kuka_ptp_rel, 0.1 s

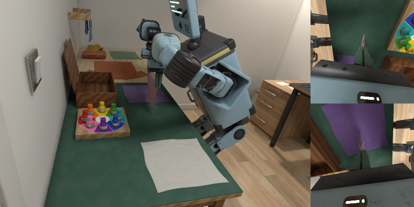R joints 150 35 -87 128 -62 91 3, 346 -111 172, 0 0 -100, -100 -2 0, 2. L joints 147 36 -85 129 -63 93 6, 343 115 171, -1 0 -100, 100 1 -1, 2. Torso joints 301. Base. Camera 578 1057 551, -22 -87 -44, -98 19 11

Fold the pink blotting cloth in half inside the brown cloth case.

R: PTP_REL {A1 -0.06, A2 0.09, A3 -0.03, A4 -0.03, A5 -0.04, A6 0.01, A7 -0.12}
R: GRIP(3.2)
L: PTP_REL {A1 -0.03, A2 -0.09, A3 -0.04, A4 -0.12, A5 -0.03, A6 0.01, A7 -0.04}
L: GRIP(3.2)
SET_base({forward 0.5, left -0.8, turn_left 0.01})
